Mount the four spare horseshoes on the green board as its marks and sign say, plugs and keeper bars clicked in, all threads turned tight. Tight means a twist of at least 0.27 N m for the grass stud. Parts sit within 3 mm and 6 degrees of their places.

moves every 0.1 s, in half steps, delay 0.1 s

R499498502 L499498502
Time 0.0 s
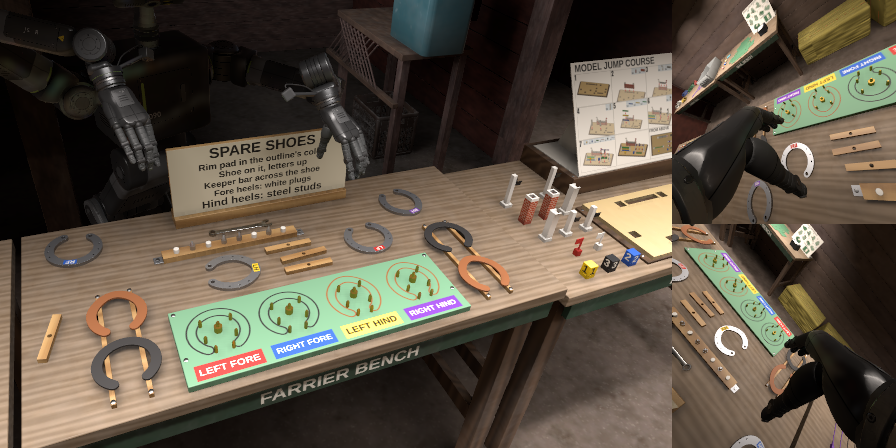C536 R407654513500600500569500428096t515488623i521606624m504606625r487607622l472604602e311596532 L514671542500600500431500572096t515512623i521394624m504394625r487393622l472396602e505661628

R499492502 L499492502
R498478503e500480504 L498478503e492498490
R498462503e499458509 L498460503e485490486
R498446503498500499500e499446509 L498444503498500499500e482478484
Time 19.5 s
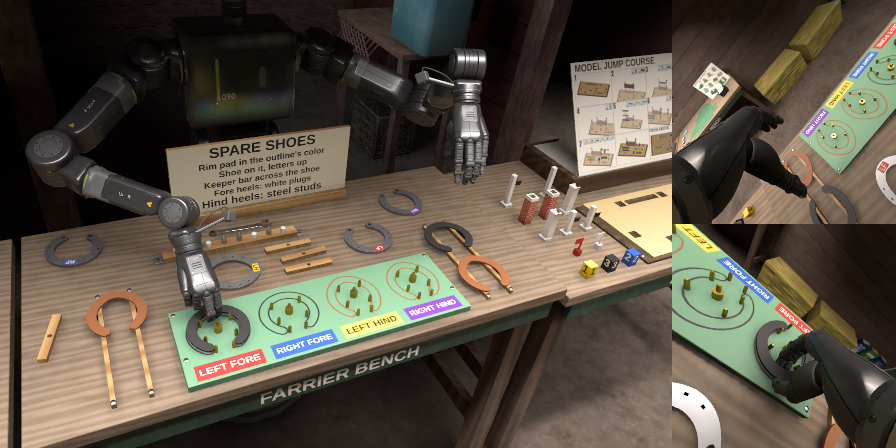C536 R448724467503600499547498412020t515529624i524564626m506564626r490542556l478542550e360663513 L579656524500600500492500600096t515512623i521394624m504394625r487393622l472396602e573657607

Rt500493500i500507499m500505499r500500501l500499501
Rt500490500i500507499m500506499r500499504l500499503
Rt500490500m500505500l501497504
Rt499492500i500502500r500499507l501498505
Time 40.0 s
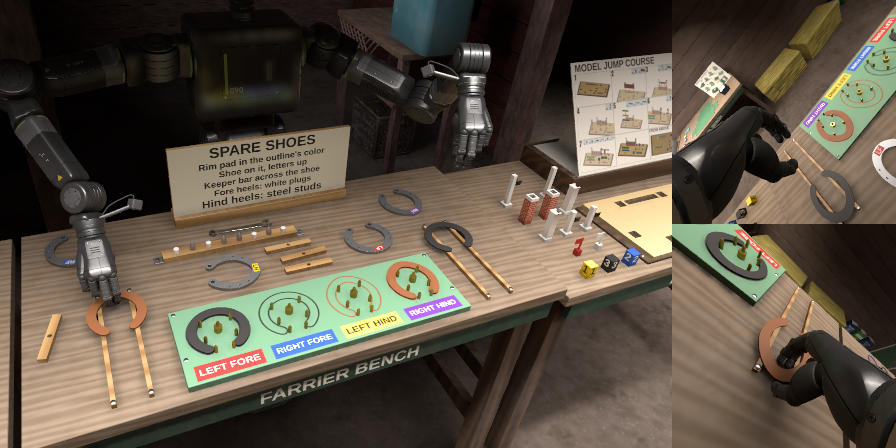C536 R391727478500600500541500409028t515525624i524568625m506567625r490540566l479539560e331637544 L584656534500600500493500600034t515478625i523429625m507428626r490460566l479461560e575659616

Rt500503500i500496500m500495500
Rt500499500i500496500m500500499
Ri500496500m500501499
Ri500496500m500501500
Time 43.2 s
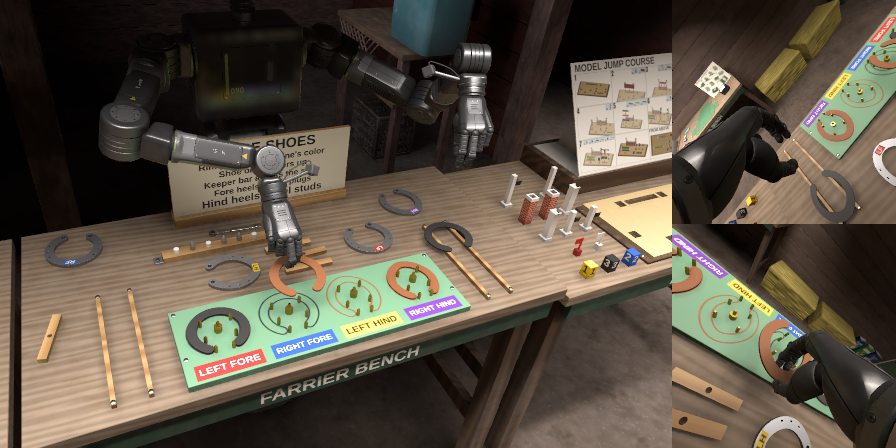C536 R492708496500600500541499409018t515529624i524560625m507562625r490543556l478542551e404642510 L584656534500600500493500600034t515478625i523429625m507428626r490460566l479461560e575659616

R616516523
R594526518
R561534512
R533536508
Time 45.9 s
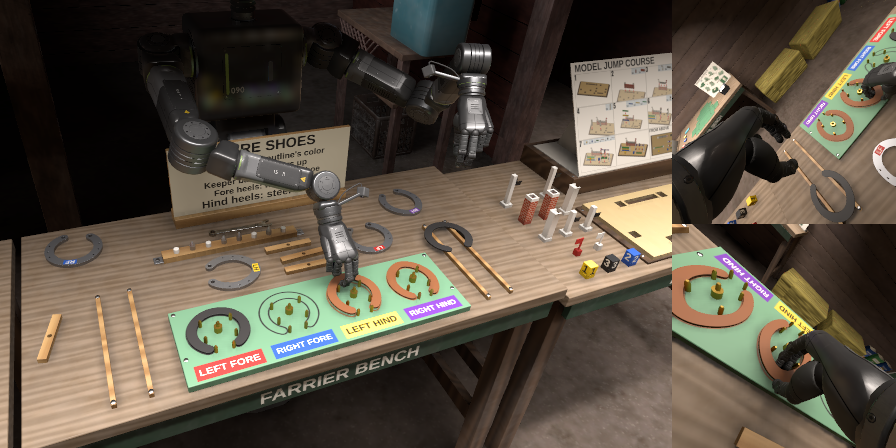C536 R521724500501600499545499411018t514529624i524560625m507563625r490543556l478542551e433653520 L584656534500600500493500600034t515478625i523429625m507428626r490460566l479461560e575659616

hold
Rt500498500i500501500m500501500
Rt500497500i500502500m500502500
Rt500494500i500507500m500505500r500499501l500499501
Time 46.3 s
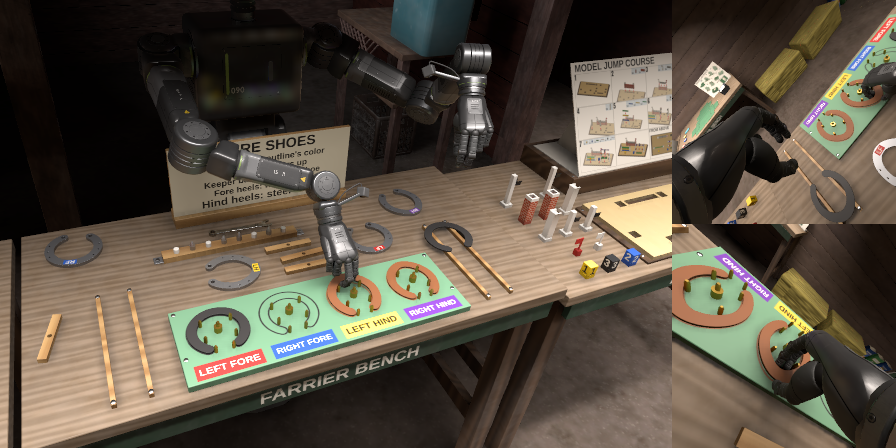C536 R521724500501600499545499411021t515527624i524562626m507565625r490543556l478542551e433653520 L584656534500600500493500600034t515478625i523429625m507428626r490460566l479461560e575659616

Rt500492500i499509500m500506500r500500503
Rr500499504l501498505
Rt501495500i500503500r500498507l501499503
Rl500499503
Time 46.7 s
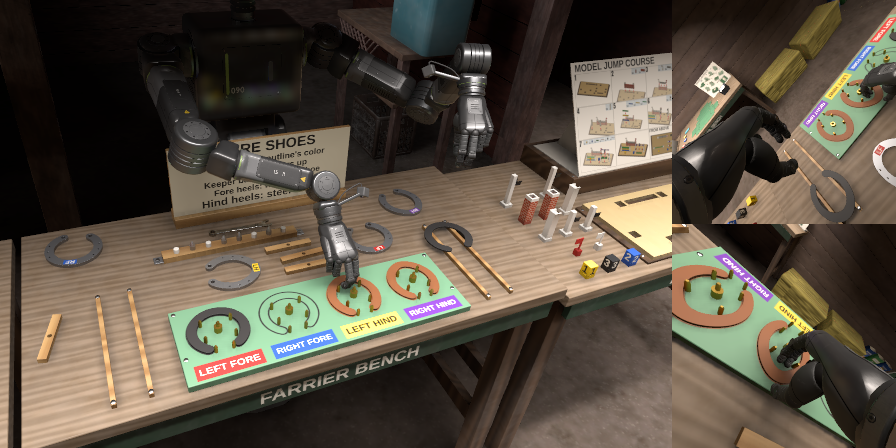C536 R521724500501600499545498411035t514521624i524571626m507571625r490542559l478540553e433653520 L584656534500600500493500600034t515478625i523429625m507428626r490460566l479461560e575659616

R498488500t500501501r500499504l500499504
R498474501t500503501r500500502
R498456500t500504500r500500502l501500503
R496444501
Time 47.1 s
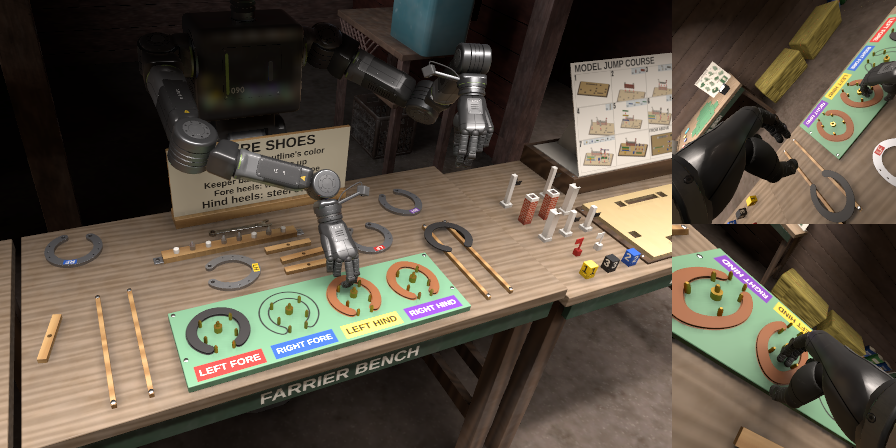C536 R521722500501600498545498411037t515520625i524572626m507571625r490540565l478539558e433652519 L584656534500600500493500600034t515478625i523429625m507428626r490460566l479461560e575659616

R496434499e496462489
R498432501e500458490
R498450501e501472494
hold
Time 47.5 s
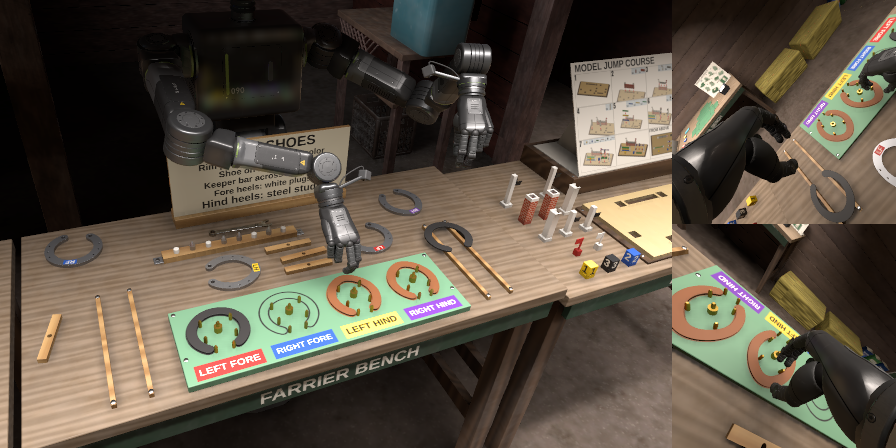C536 R521710500501600498545498411034t515522624i524572626m507571625r490540566l479539559e431645517 L584656534500600500493500600034t515478625i523429625m507428626r490460566l479461560e575659616

hold
hold
hold
B500503500
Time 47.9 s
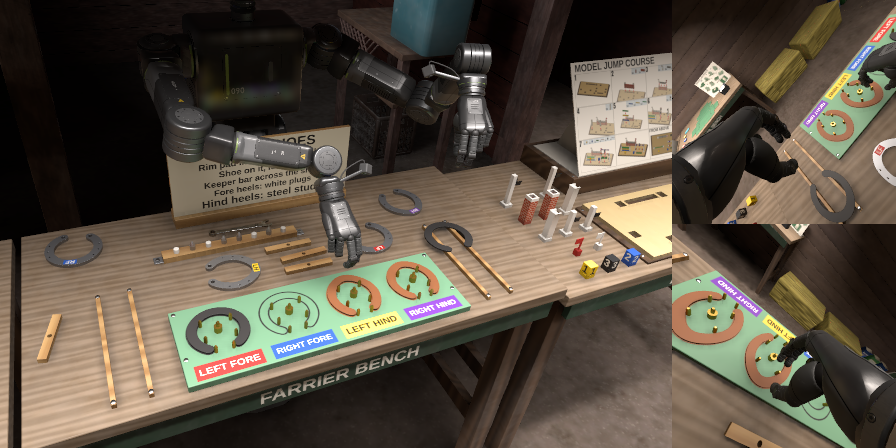C536 R521708500501600499545498411034t515522624i524572626m507571625r490540566l479539559e431644517 L584656534500600500493500600034t515478625i523429625m507428626r490460566l479461560e575659616

B501510500
B503521500
B506532500
B507542500
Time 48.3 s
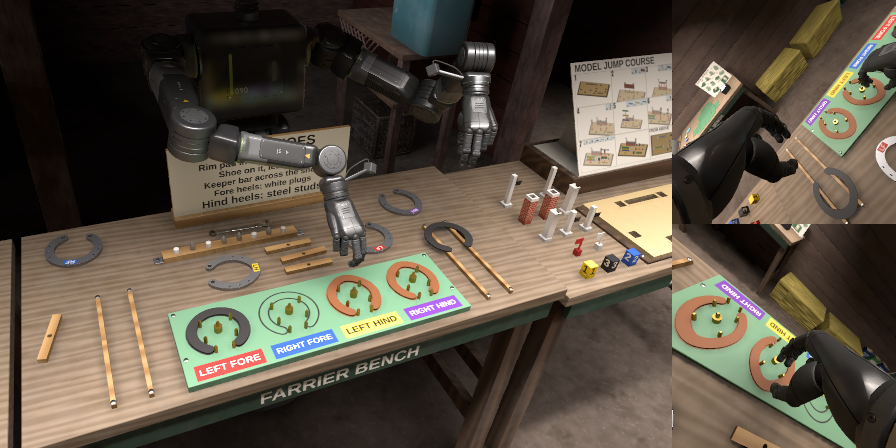C536 R525707501501600499545498411034t515522624i524572626m507571625r490540566l479539559e435644518 L588656536500600500493500600034t515478625i523429625m507428626r490460566l479461560e579659617

B508549500
B509552499
R498496501 B509554499
B509553500
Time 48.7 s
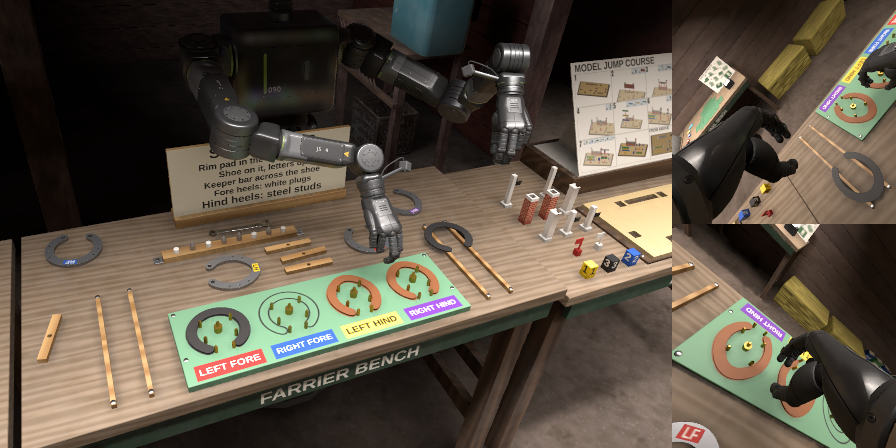C536 R548708507500600499545498411034t515522624i524572626m507571625r490540566l479539559e455644523 L611657541500600500493500600034t515478625i523429625m507428626r490460566l479461560e598659622

B508550500
B507543500
B506535500
B504526500
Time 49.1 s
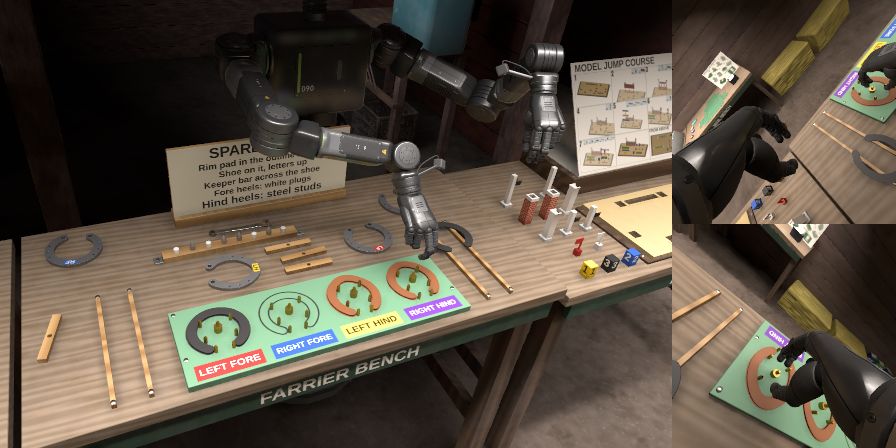C536 R568708512500600498545499411034t515522624i524572626m507571625r490540566l479539559e475644528 L631657547499600500493500600034t515478625i523429625m507428626r490460566l479461560e619659627

B502516499
hold
hold
hold
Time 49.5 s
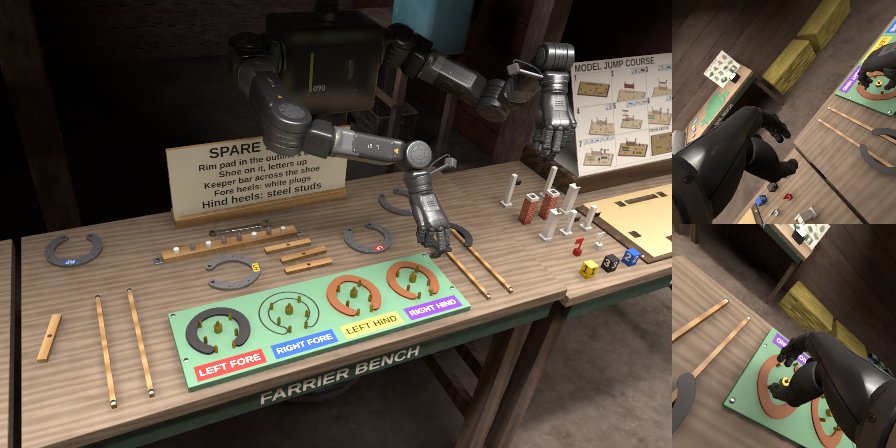C536 R573708513501600498545498411034t515522624i524572626m507571625r490540566l479539559e482644530 L636656548500600500493500600034t515478625i523429625m507428626r490460566l479461560e627659629

hold
hold
hold
hold
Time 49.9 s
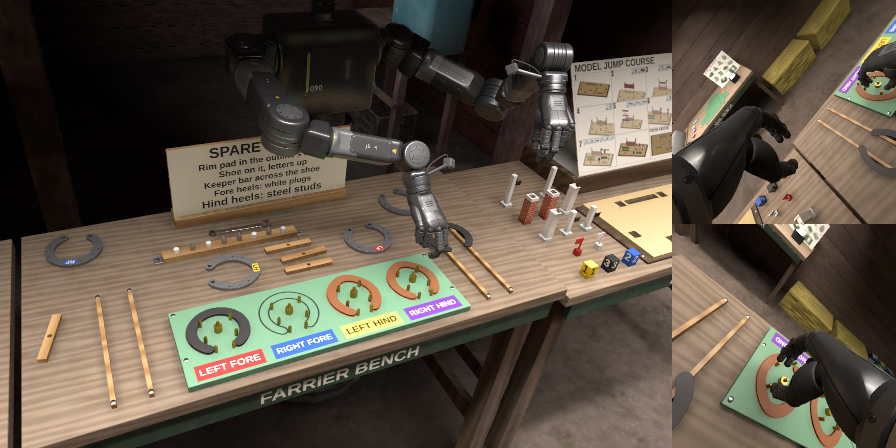C536 R573708513501600499545498411034t515522624i524572626m507571625r490540566l479539559e482644530 L636656548500600500493500600034t515478625i523429625m507428626r490460566l479461560e627659629

hold
hold
R500496518500498500500 L496496501
R507496541500496500500
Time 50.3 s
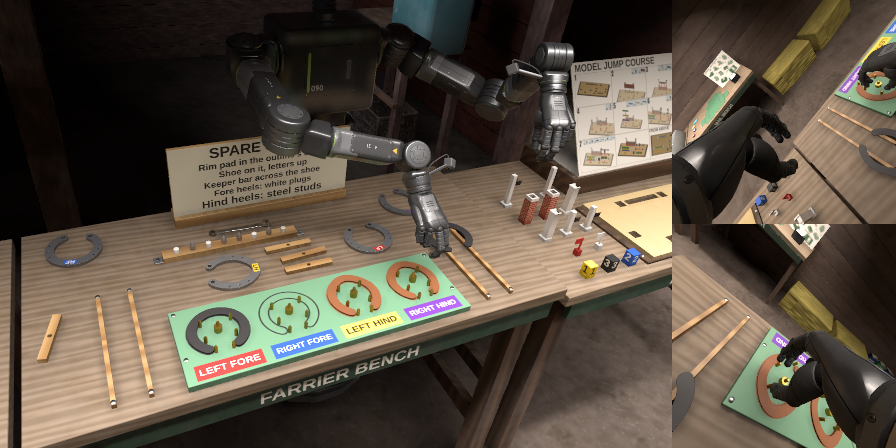C536 R572708513501600499545498411034t515522624i524572626m507571625r490540566l479539559e482644530 L636656548500600500493500600034t515478625i523429625m507428626r490460566l479461560e627659629

R515498567500494500500
R519498586500490500500
R523498606502484500500e533500516
R524498618502480500500e538518523
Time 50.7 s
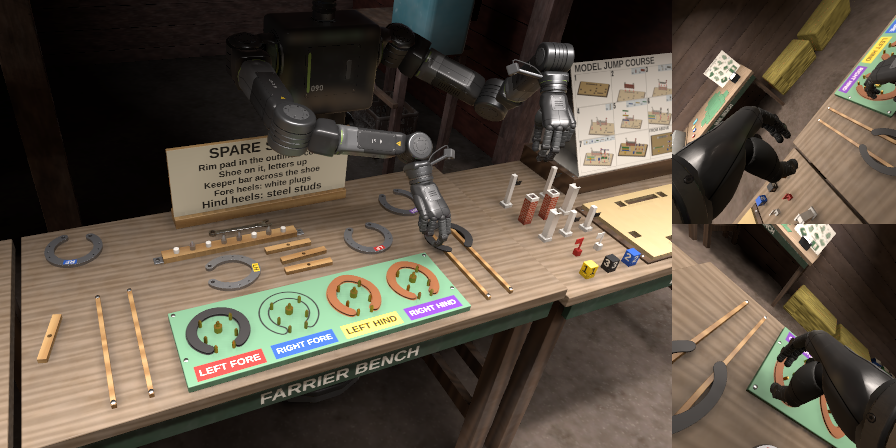C536 R576707527501600499550499413034t515522624i524572626m507571625r490540566l479539559e486645532 L636656548500600500493500600034t515478625i523429625m507428626r490460566l479461560e627659629

R527504625502480500500e536554533
R527512625502482500500e536588547
R524524612500484500500e536574547
R519534588500488500500e532560546
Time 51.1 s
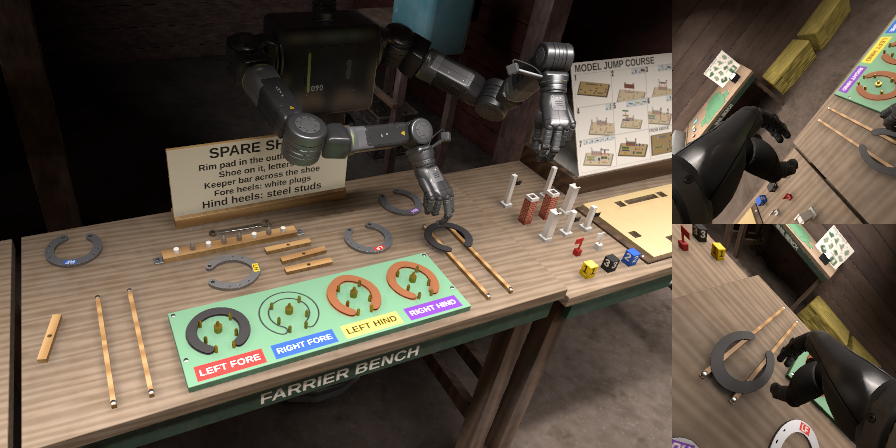C536 R582709552500600500561500421034t515522624i524572626m507571625r490540566l479539559e492654538 L636656548500600500493500600034t515478625i523429625m507428626r490460566l479461560e627659629

R510540556500492500500e516552537
R503540530e504542526
R498526510500498500500
hold
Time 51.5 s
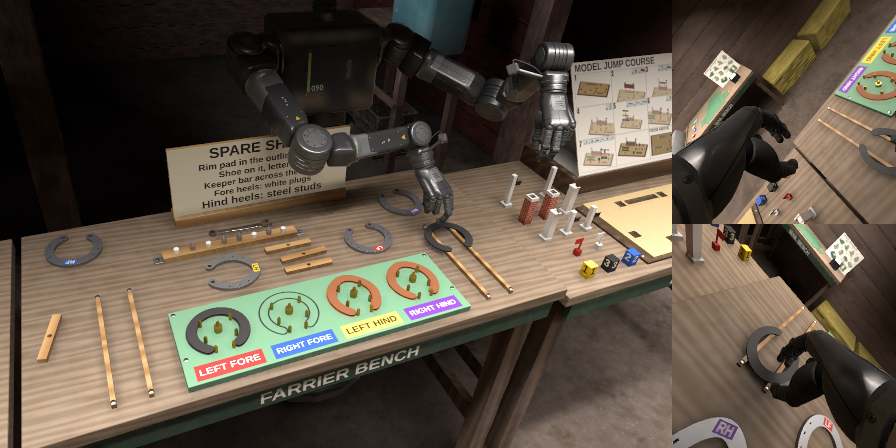C536 R584717562500600500565500424034t515522624i524572626m507571625r490540566l479539559e496665545 L636656548500600500493500600034t515478625i523429625m507428626r490460566l479461560e627659629

hold
hold
R500506500
R500514500e497522512
R500520502e496530516
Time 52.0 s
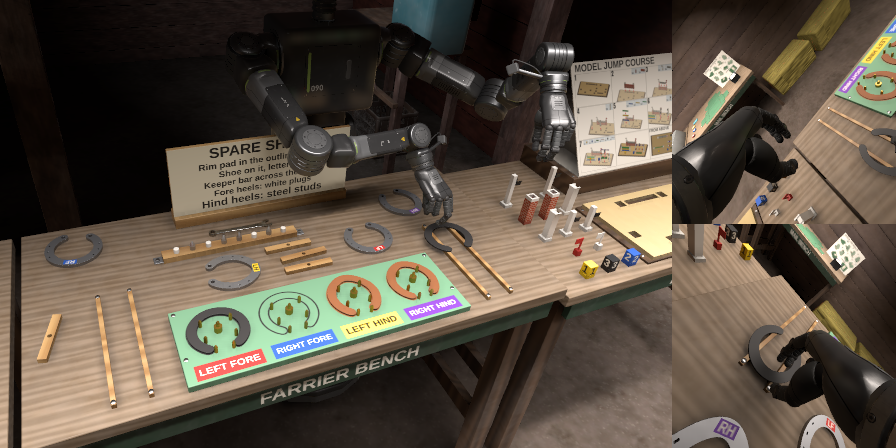C536 R584718562500600500565500424034t515522624i524572626m507571625r490540566l479539559e496666546 L636656548500600500493500600034t515478625i523429625m507428626r490460566l479461560e627659629

R500524502500500498500e496530516
R500524502e499522512
R498524502
R498520502
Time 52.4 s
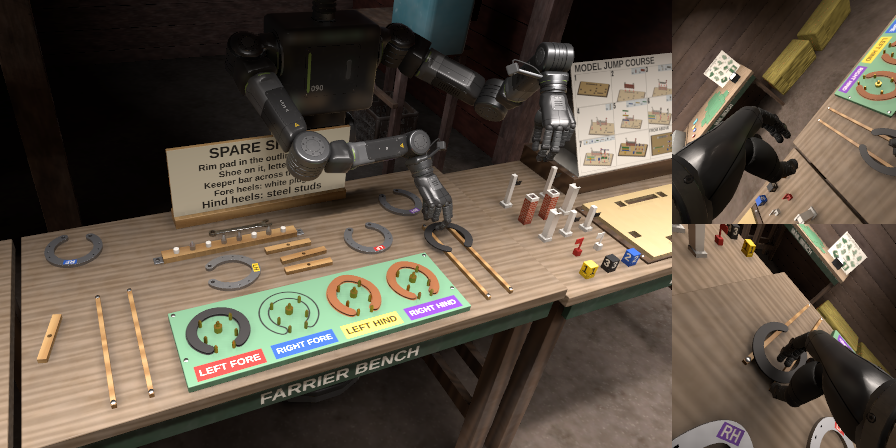C536 R585723562500600500565500424034t515522624i524572626m507571625r490540566l479539559e495671549 L636656548500600500493500600034t515478625i523429625m507428626r490460566l479461560e627659629

R498512502
R498504502
hold
R498500500
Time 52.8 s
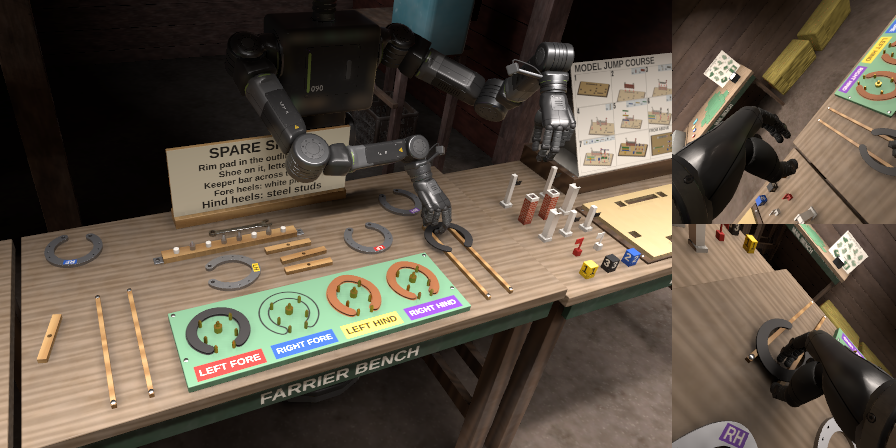C536 R585726563500600500565500424034t515523624i524572626m507571625r490540566l479539559e495673549 L636656548500600500493500600034t515478625i523429625m507428626r490460566l479461560e627659629

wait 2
Rt499504500i500494500m499495500
hold
Rt499504500i500494500m500494500
Rt499505500i500494500m500495500
